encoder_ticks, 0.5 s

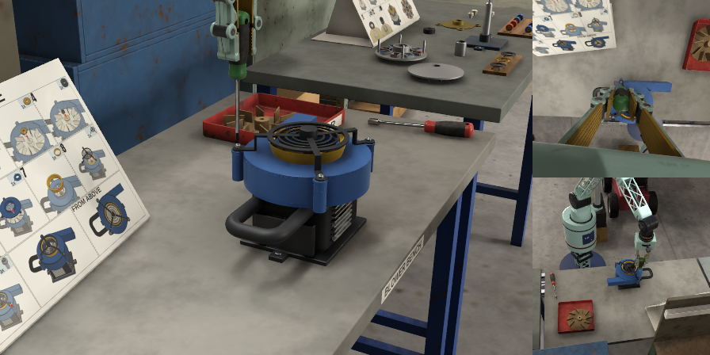R joints 3 31 90 0 59 31, 830 -49 318, 0 0 -100, -57 -82 0, 30. Torso joints 104. Base. Camera 817 1106 603, -3 -92 -40, -100 3 0
2088,2404,3073,2047,2714,2406,30,104,0,0,2048

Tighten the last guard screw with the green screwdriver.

2088,2404,3073,2048,2714,1867,0,104,0,0,2048
